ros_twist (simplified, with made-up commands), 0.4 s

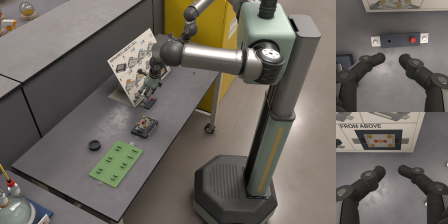R 452 -374 143, 42 -16 -89, -36 -93 0, 17, tips 0 -18 145, 23 103 129, 0 16 146, -23 102 130. L 556 -69 101, 20 -15 -97, -52 -86 3, 18, tips 0 19 145, 23 -103 129, 0 -17 146, -23 -99 132. Base. Camera 368 1210 1146, 5 -74 -67, -100 -7 0

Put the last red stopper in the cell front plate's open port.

right_twist: {linear: {x: 0.000, y: 0.000, z: 0.000}, angular: {x: 0.00, y: 0.00, z: 0.00}}
right_gripper: {position: 0.017}
right_thumb: {thumb_x: 0.000, thumb_y: 0.000, thumb_z: 0.000}
right_index: {index_x: 0.000, index_y: 0.000, index_z: 0.000}
right_middle: {middle_x: 0.000, middle_y: 0.000, middle_z: 0.000}
right_ring: {ring_x: 0.000, ring_y: 0.000, ring_z: 0.000}
left_twist: {linear: {x: -0.011, y: -0.105, z: -0.086}, angular: {x: -0.06, y: -0.18, z: -0.21}}
left_gripper: {position: 0.019}
left_thumb: {thumb_x: 0.000, thumb_y: 0.000, thumb_z: 0.000}
left_index: {index_x: 0.000, index_y: 0.000, index_z: 0.000}
left_middle: {middle_x: 0.000, middle_y: 0.000, middle_z: 0.000}
left_ring: {ring_x: 0.000, ring_y: -0.008, ring_z: -0.007}
cmd_vel: {linear: {x: 0.000, y: 0.000}, angular: {z: 0.000}}
